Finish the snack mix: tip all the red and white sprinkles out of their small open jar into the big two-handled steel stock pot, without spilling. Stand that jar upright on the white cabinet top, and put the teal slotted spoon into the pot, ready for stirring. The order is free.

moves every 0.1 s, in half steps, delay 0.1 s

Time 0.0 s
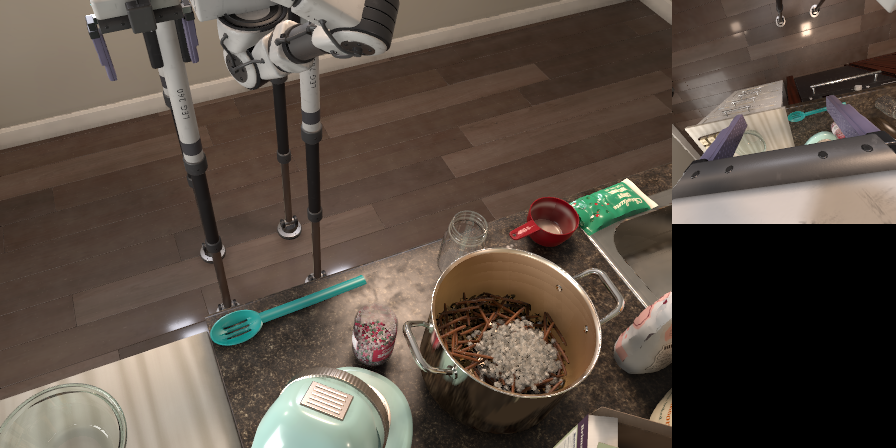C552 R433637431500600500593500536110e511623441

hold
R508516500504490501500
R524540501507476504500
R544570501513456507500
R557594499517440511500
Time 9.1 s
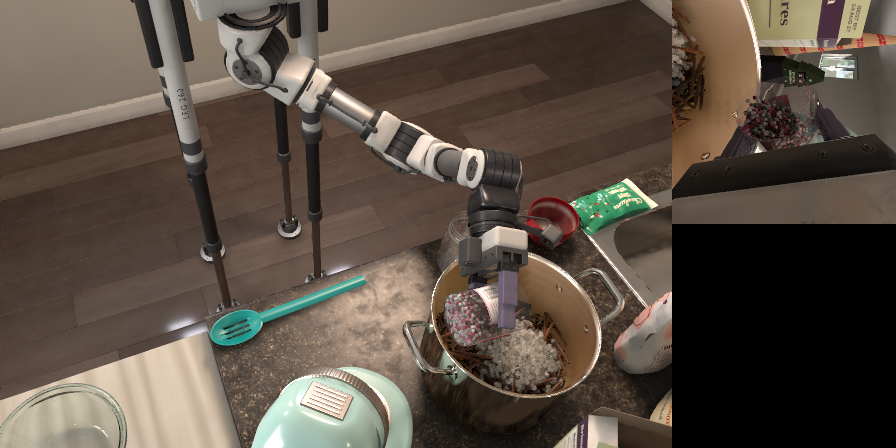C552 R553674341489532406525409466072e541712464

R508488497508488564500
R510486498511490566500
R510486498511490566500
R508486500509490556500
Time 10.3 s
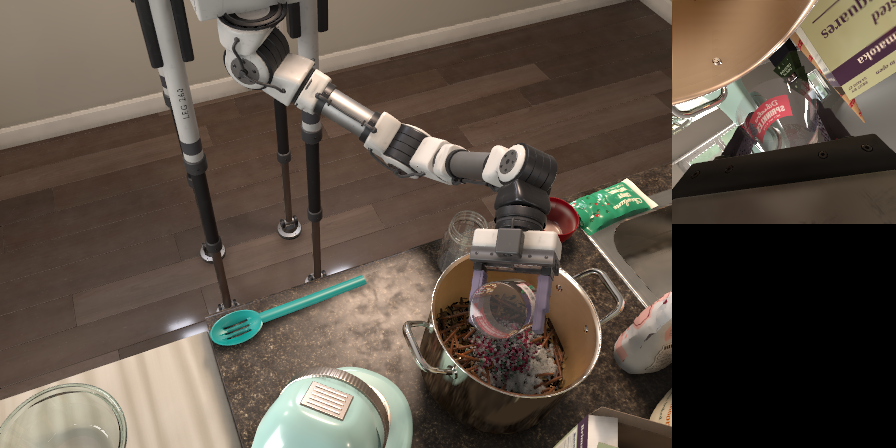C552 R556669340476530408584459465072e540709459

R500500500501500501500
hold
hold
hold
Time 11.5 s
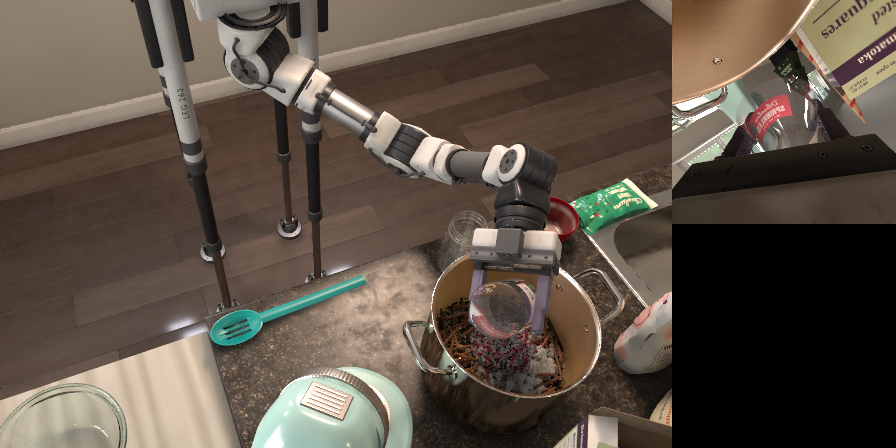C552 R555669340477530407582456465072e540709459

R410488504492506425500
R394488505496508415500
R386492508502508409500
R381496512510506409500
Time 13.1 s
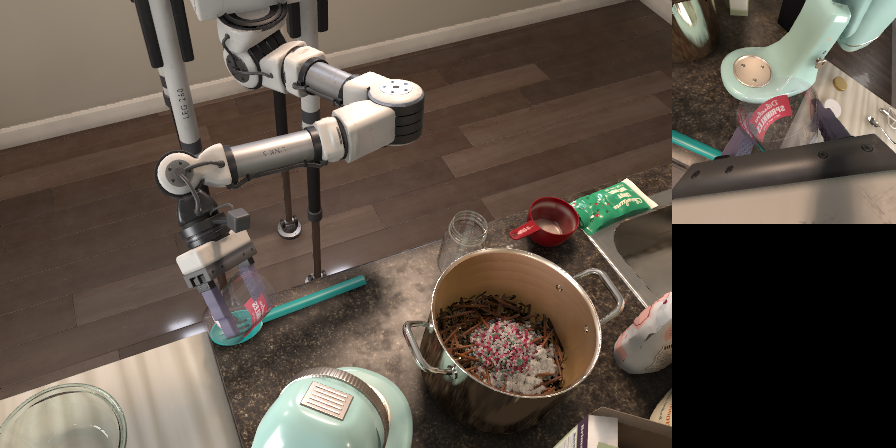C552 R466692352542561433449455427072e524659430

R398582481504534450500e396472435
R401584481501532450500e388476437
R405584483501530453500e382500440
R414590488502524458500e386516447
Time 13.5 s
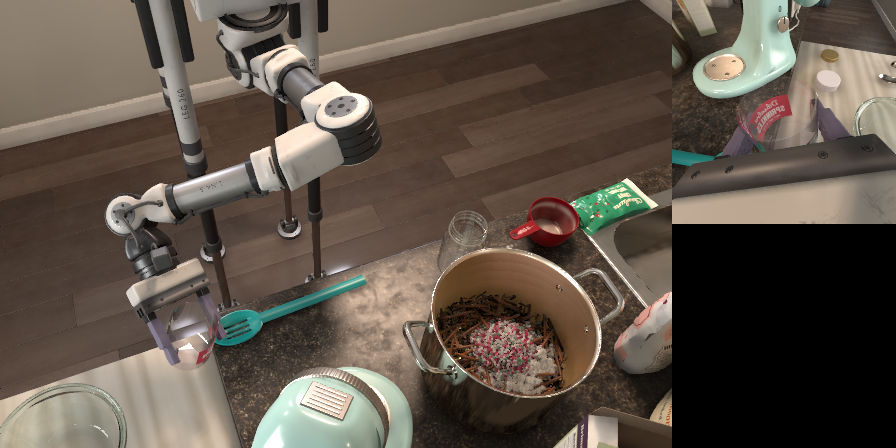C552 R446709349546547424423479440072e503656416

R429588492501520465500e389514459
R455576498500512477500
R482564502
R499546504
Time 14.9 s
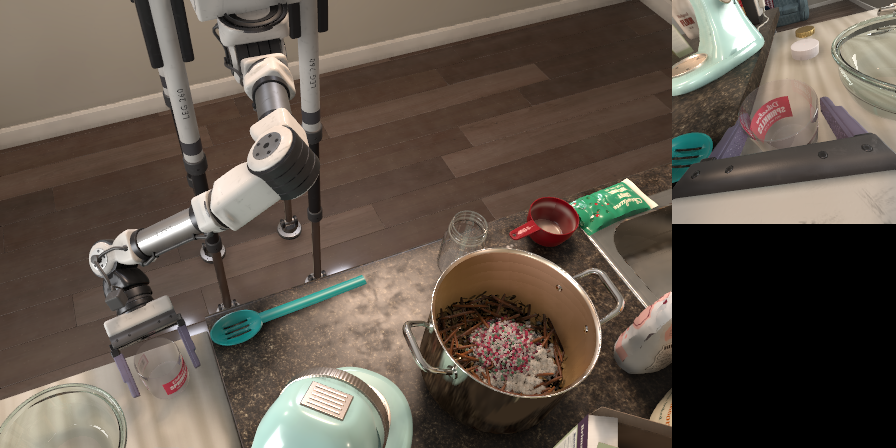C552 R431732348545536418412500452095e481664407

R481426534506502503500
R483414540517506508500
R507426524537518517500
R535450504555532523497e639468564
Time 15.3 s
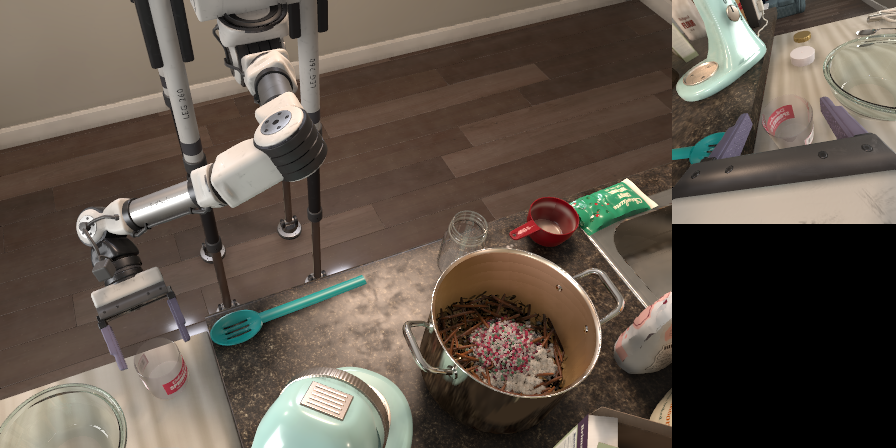C552 R428718355541544420411501455095e484656409

R561470489562540525500e663498579
R569482489562546522500
R576492502554552514494
R584498520544556507490
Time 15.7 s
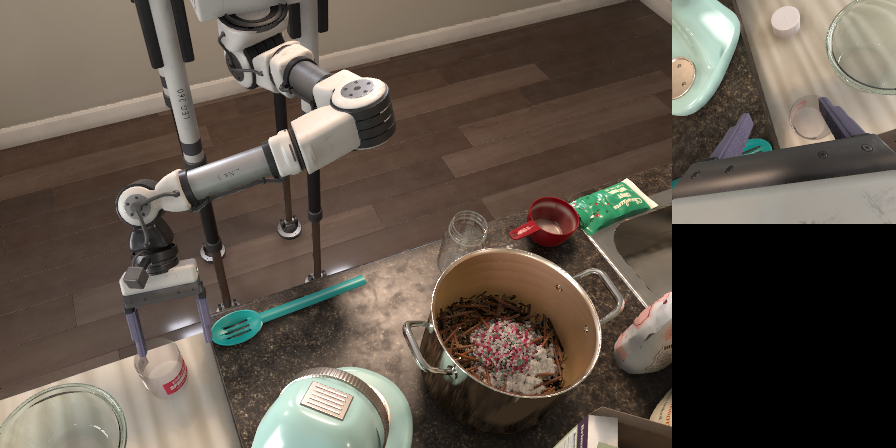C552 R439712353512578439402501482087e511652422

R595506540531560503500
R601510551523564500493
R604516563516566498500
R604518571508566497494
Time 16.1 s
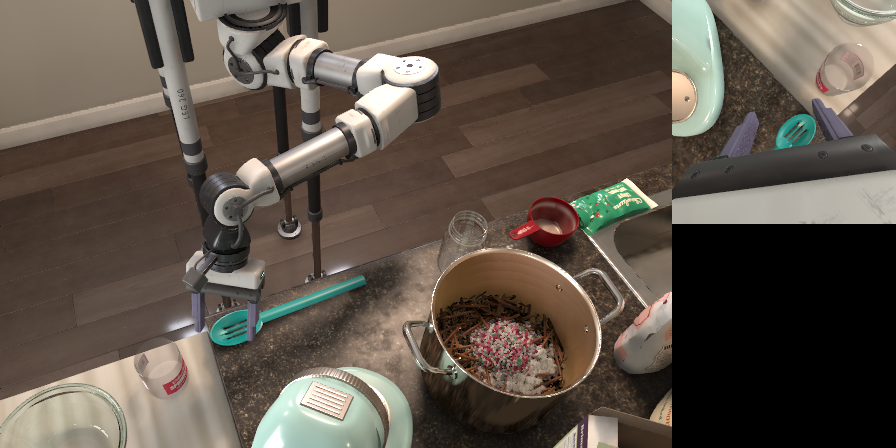C552 R459713361489589456403500525075e533655441

R603522575503564497500e572558624
R601522577501562499494e559566622
R600524578500562500500
R598526577500562500495
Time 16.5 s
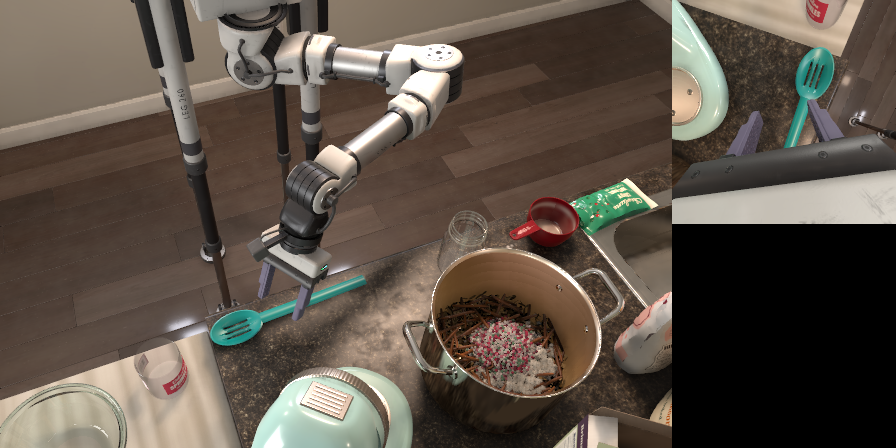C552 R480717376473590466423501563063e548666465

R591530573500560500500
R580530564500552500500
R556528546500538500500
R531524525500522500500
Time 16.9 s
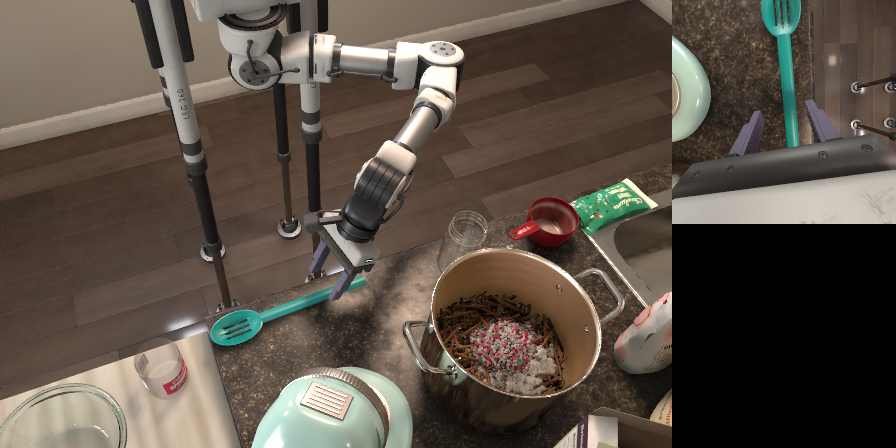C552 R498722390462590477452501588058e553678485

R511516511501510499500
hold
hold
hold
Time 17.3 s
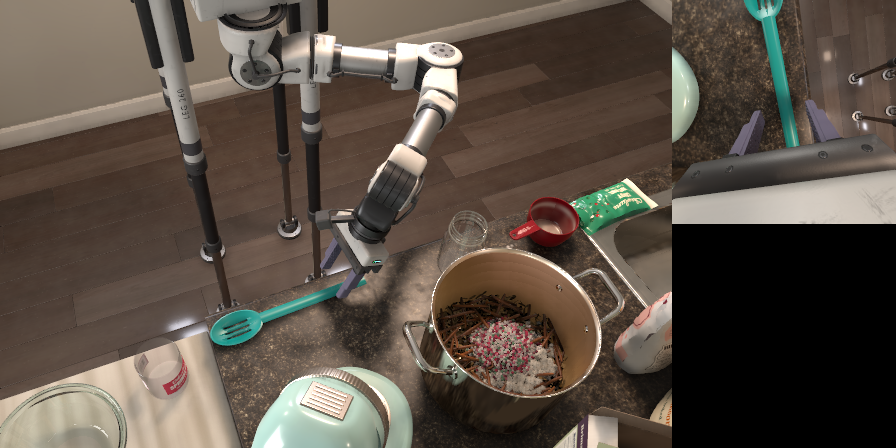C552 R500725392461590480458501591058e553681488

R493524496500502500491
R487544493500502500488
R487548493
R490534496
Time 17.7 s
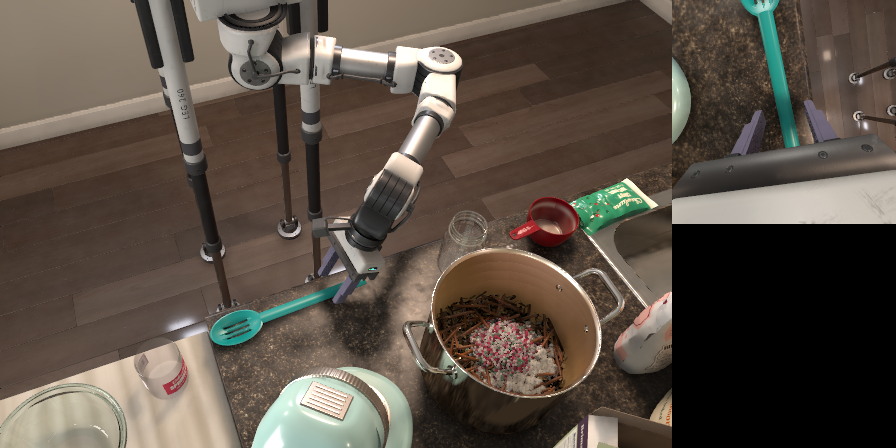C552 R499730391461590481459501591047e553683487

R496518499
hold
R500500500
R500500500500500500460
R500500500500500500460
R500500500500500500460
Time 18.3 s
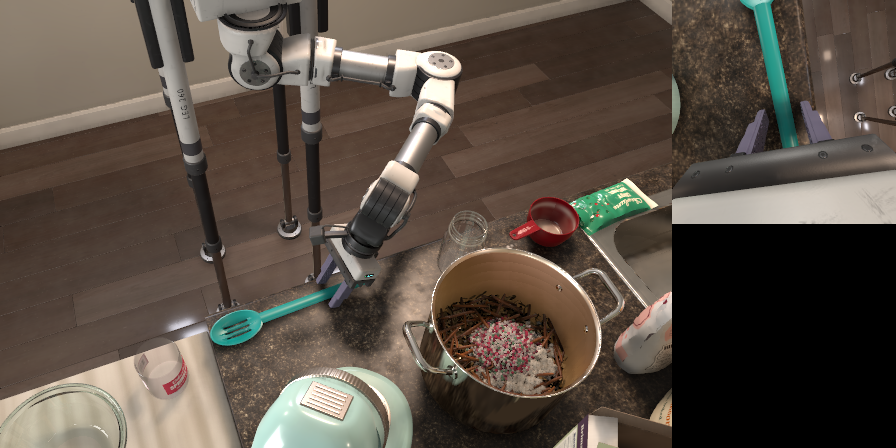C552 R498733391461590481459501591046e553685486

hold
R500500500500500500460
R500500500500500500472
hold
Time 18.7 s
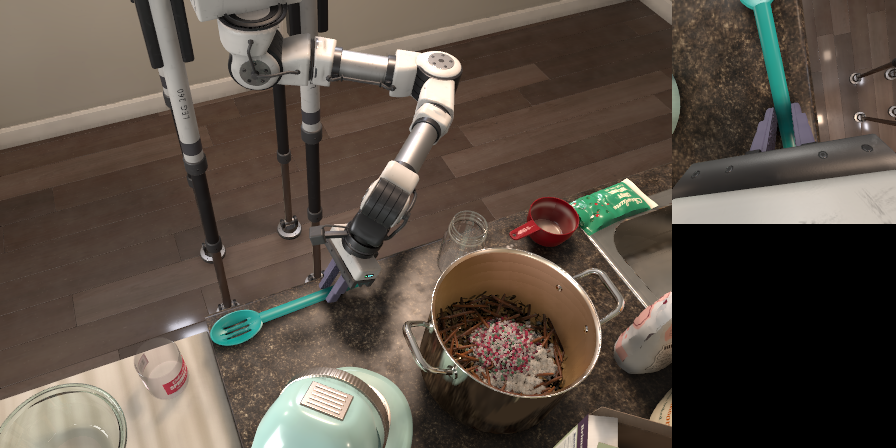C552 R498734391461590481459501591021e553685486

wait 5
R500490500
R503476500
R509452503
R516436507
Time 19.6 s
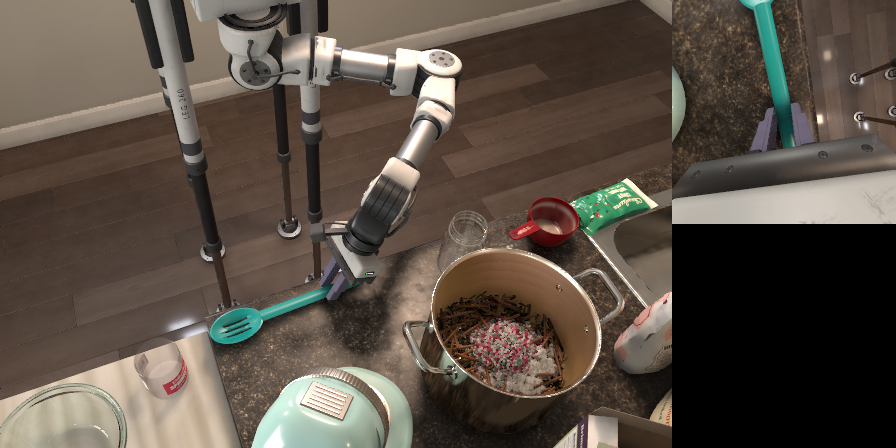C552 R498731391461590481459501591021e553684486

R518436507
R517448508
R510470504
hold
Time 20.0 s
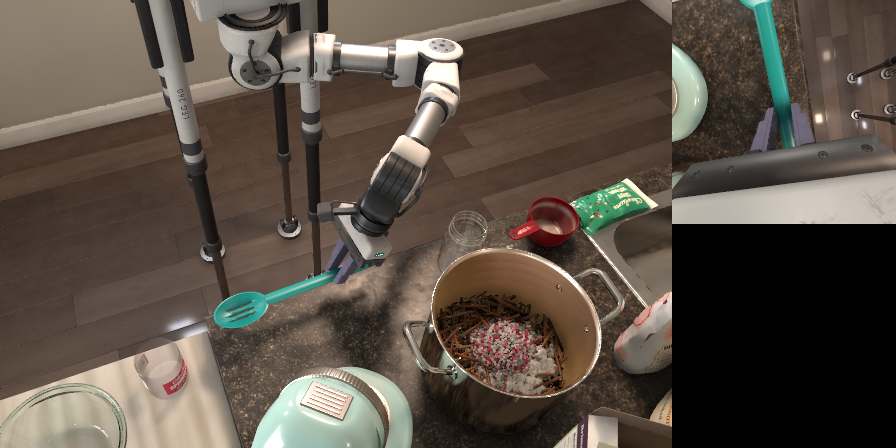C552 R501719392461590481459501591021e553679488

hold
hold
R510476498500486500500
R521446496500466500500
R538410493500444500500
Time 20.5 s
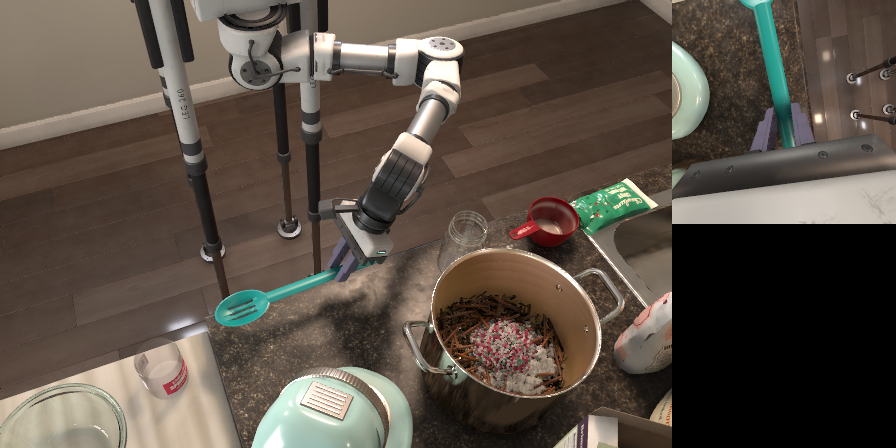C552 R502717392461590480456501590021e553677489

R549388490501430499500
R561378489504422499500
R569378489506422497500
R581386489508422497500
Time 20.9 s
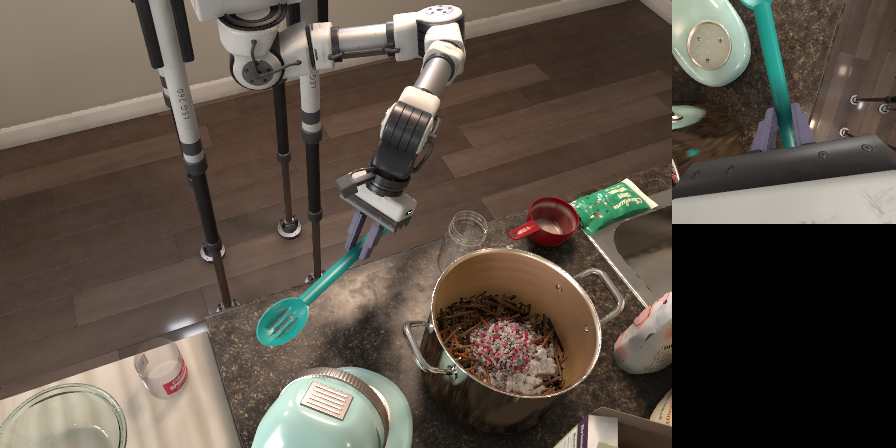C552 R511697390474591467421500562021e552661495

R592396489513424496500e474418486
R606416492521428496500e484452459
R617438497531434497500e489474439
R620470523541444501500e487474442
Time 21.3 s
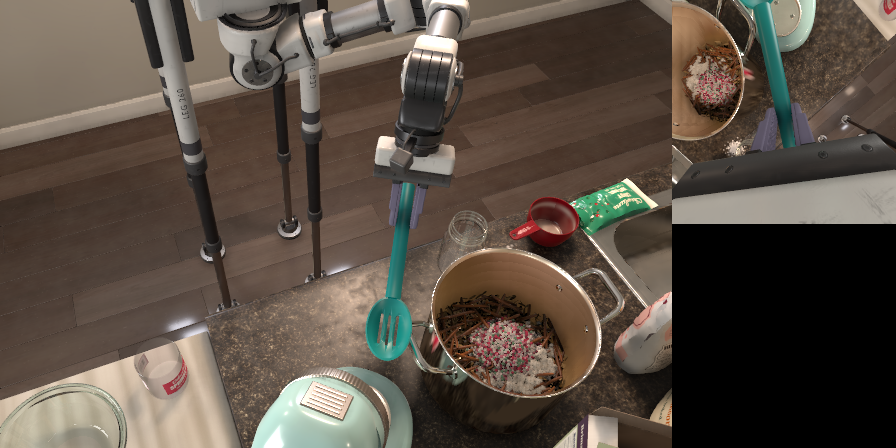C552 R529675388495594467401500513021e547645493

R614500544550452504500e484474445
R592530537554462508500e484484428
R569550509554472511500e481496400
R541562473545484511500
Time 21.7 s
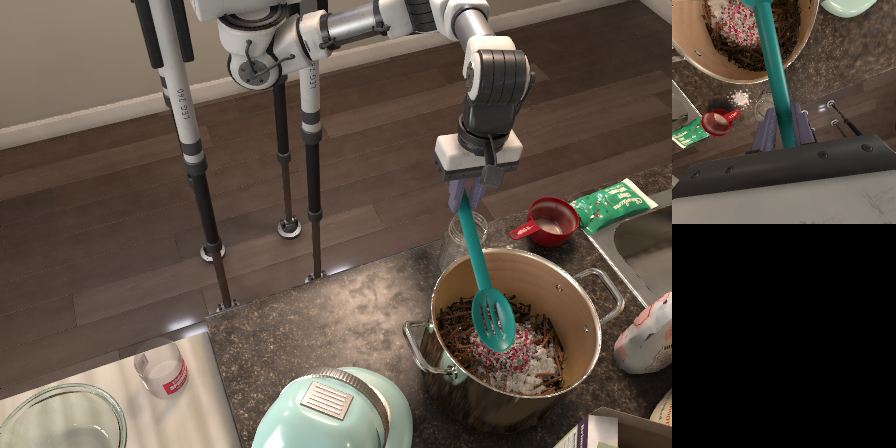C552 R551673393499600497402499478021e544641481

R522564452533492507500
R509560450518498504500
R507554465511500503500
R504540479
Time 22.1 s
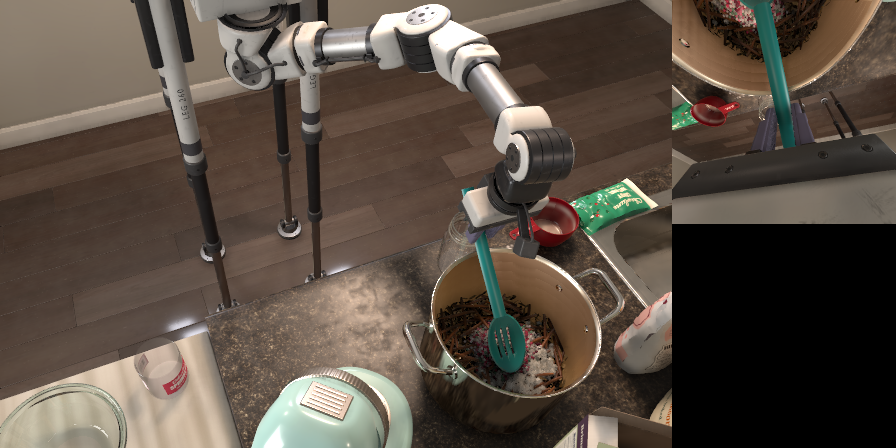C552 R558684386493597521405500469021e540645459

R503526489503500500527
R501512496
hold
hold
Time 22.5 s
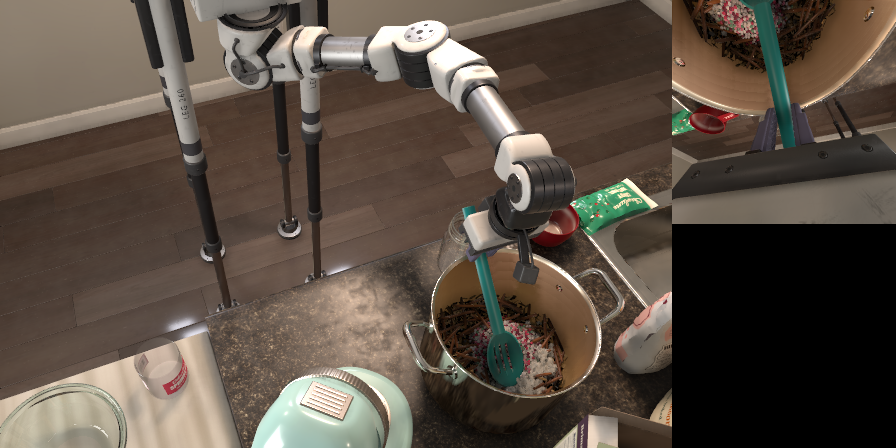C552 R558690383493597523405500469026e539648455

hold
hold
hold
hold
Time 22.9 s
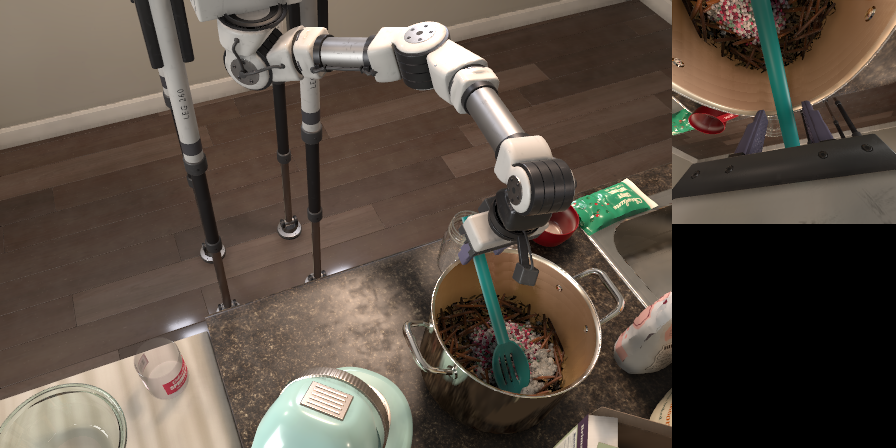C552 R558690383493597524405500469048e539649455

hold
R501492499
R501480496497500500510
R504462490493500499500
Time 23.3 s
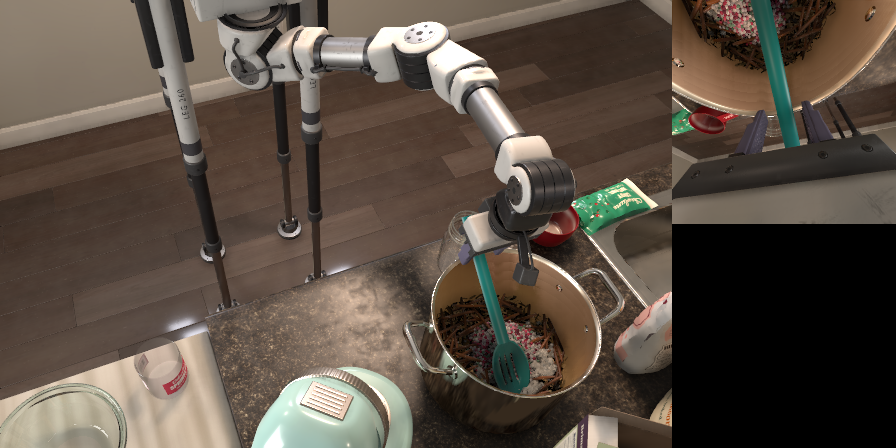C552 R558690383492597524405500469048e539648454

R507448487490500496527
R511434483482500493500
R513426479473500490540
R517418474465500488539
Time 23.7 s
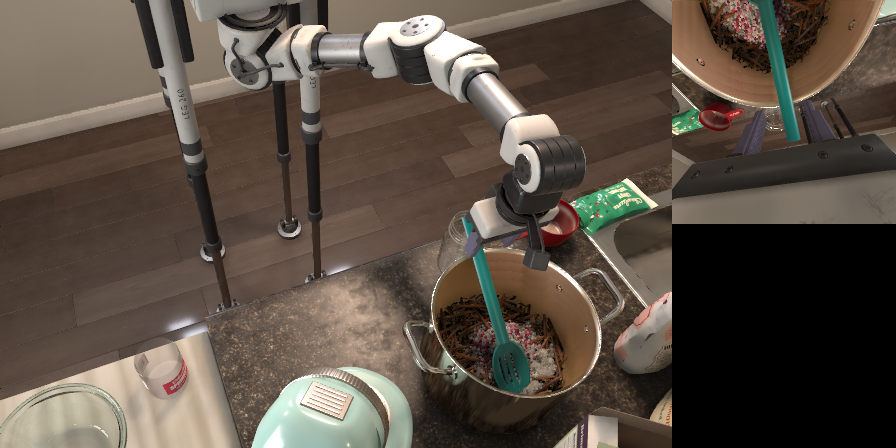C552 R559680380495598516405500469059e537644454

R518416473460500486537
R517430477465500488500
R514450483473500490500
R508474489486500494500
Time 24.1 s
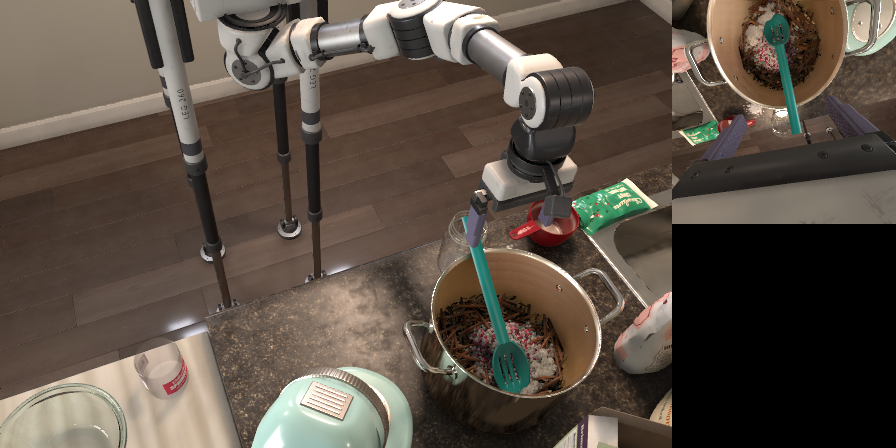C552 R563664375503600491405500469110e537637461

hold
hold
hold
hold
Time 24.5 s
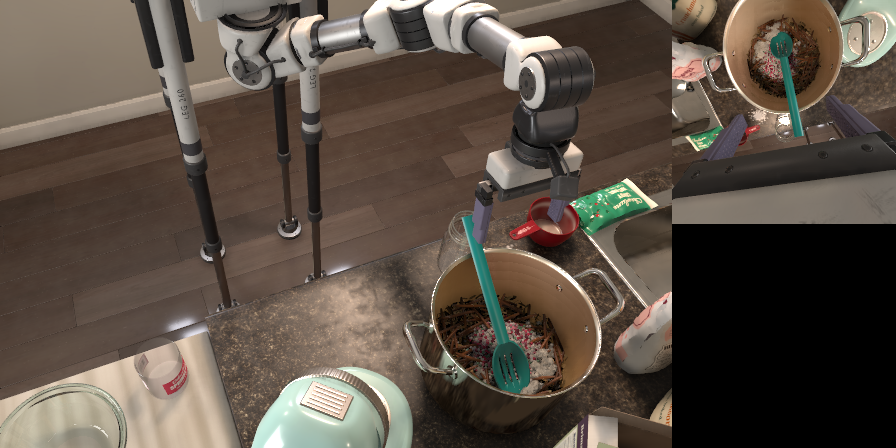C552 R564661374505599485405500469110e537636463

hold
hold
hold
hold
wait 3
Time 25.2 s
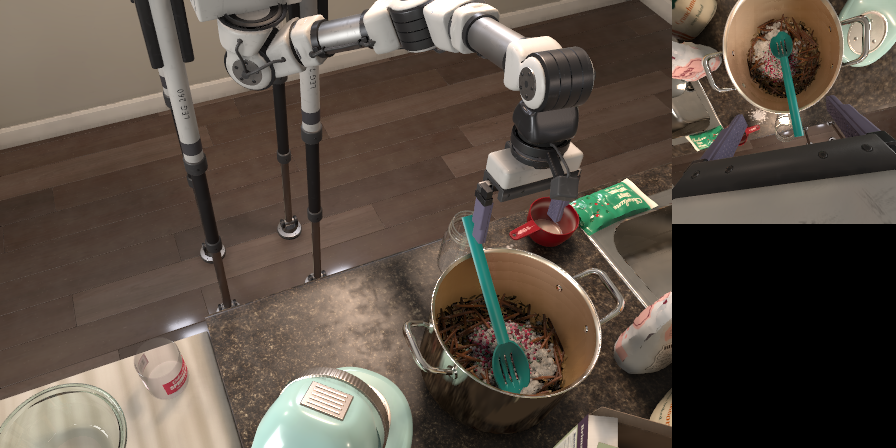C552 R564661374505599485405500469110e537636463

hold
hold
hold
hold
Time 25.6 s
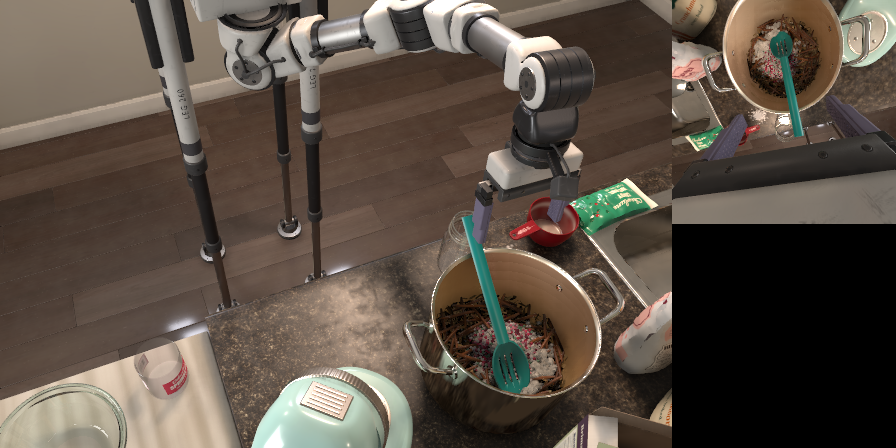C552 R564661374505599485405500469110e537636463

hold
hold
hold
hold
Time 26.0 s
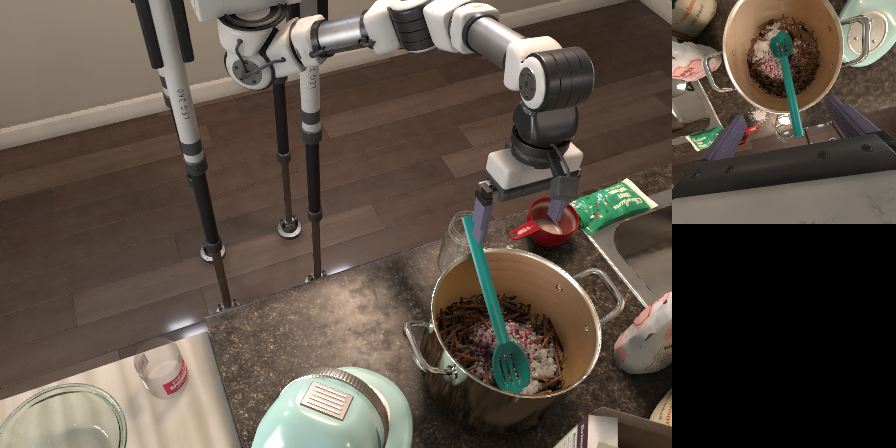C552 R564661374505599485405500469110e537636463

done
